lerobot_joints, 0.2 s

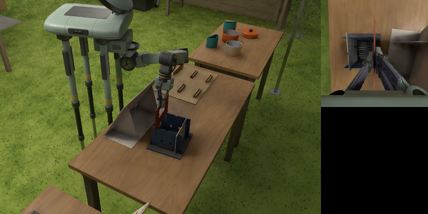R joints 9 106 67 88 74 98 1, 504 -473 241, -5 -24 -97, -97 24 -1, 3. Torso joints 608. Base. Camera 662 -1733 1183, -10 79 -60, 99 15 3
{"j1.pos": 8.9, "j2.pos": 105.9, "j3.pos": 67.0, "j4.pos": 87.8, "j5.pos": 74.0, "j6.pos": 98.3, "j7.pos": 0.8, "grip.pos": 2, "t1.pos": 608.5, "forward.pos": 0.0, "left.pos": 0.0, "turn_left.pos": 0.0}

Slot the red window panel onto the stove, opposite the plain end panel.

{"j1.pos": 8.2, "j2.pos": 104.4, "j3.pos": 68.2, "j4.pos": 89.9, "j5.pos": 75.0, "j6.pos": 96.7, "j7.pos": 0.2, "grip.pos": 0, "t1.pos": 608.6, "forward.pos": -0.1, "left.pos": 0.1, "turn_left.pos": 0.0}
